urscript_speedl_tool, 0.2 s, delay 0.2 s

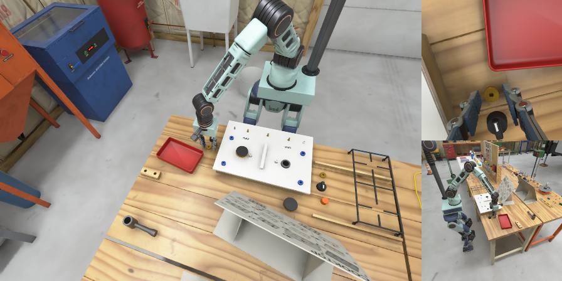R -64 831 540, 0 100 1, -95 0 30, 40. Base. Camera 1717, -5 82 56, 100 6 0

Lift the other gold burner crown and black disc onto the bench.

speedl(in_tool([-0.003, -0.005, -0.111, 0.00, 0.00, -0.04]), a=5)
rq_move(122)
set_base([0.000, 0.000, 0.00])
